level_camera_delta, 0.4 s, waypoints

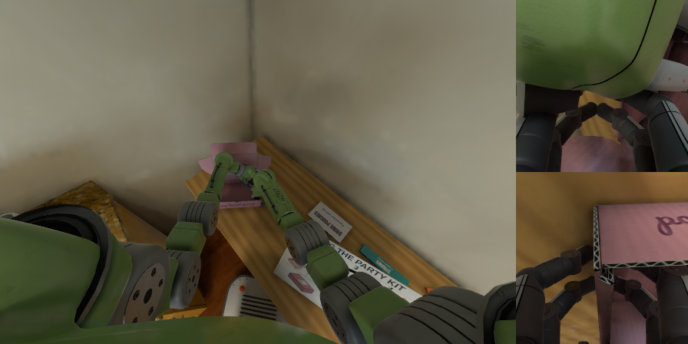R 13 836 458, -6 97 24, -100 -4 -7, 11, tips 19 -13 144, 18 15 144, -18 13 145, -18 -11 144. L 26 764 503, 70 71 8, -70 71 -7, 0, tips 18 5 147, 18 -9 147, -18 -12 147, -18 1 146. Base. Camera 862, 0 80 59, 100 0 0

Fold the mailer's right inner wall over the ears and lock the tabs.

R500500500500500500494t500503500i500497500m500491498r500507499 L491519499500498500501t500495498i500510497m500511497r500498499 B500500500
